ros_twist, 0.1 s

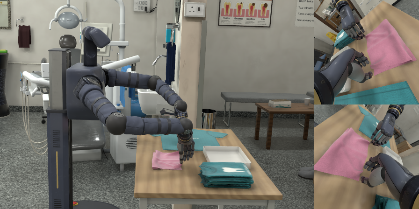R 532 -286 43, 0 0 -100, 16 99 0, 28, tips 15 25 124, 21 68 126, 4 68 126, -12 68 121, -28 70 109. L 540 -86 43, 0 -1 -100, -18 98 -1, 27, tips 15 -26 124, 21 -68 125, 4 -67 125, -13 -68 122, -27 -70 109. Base. Camera 378 -2135 705, 1 98 -21, 100 -1 3

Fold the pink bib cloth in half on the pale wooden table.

right_twist: {linear: {x: 0.000, y: 0.000, z: 0.000}, angular: {x: 0.00, y: 0.00, z: 0.00}}
right_gripper: {position: 0.028}
right_thumb: {thumb_x: 0.000, thumb_y: 0.000, thumb_z: 0.000}
right_index: {index_x: 0.000, index_y: 0.000, index_z: 0.000}
right_middle: {middle_x: 0.000, middle_y: 0.000, middle_z: 0.000}
right_ring: {ring_x: 0.000, ring_y: 0.000, ring_z: 0.000}
right_little: {little_x: 0.000, little_y: 0.000, little_z: 0.000}
left_twist: {linear: {x: 0.000, y: 0.000, z: 0.000}, angular: {x: 0.00, y: 0.00, z: 0.00}}
left_gripper: {position: 0.027}
left_thumb: {thumb_x: 0.000, thumb_y: 0.000, thumb_z: 0.000}
left_index: {index_x: 0.000, index_y: 0.000, index_z: 0.000}
left_middle: {middle_x: 0.000, middle_y: 0.000, middle_z: 0.000}
left_ring: {ring_x: 0.000, ring_y: 0.000, ring_z: 0.000}
left_little: {little_x: 0.000, little_y: 0.000, little_z: 0.000}
cmd_vel: {linear: {x: 0.000, y: 0.000}, angular: {z: 0.00}}
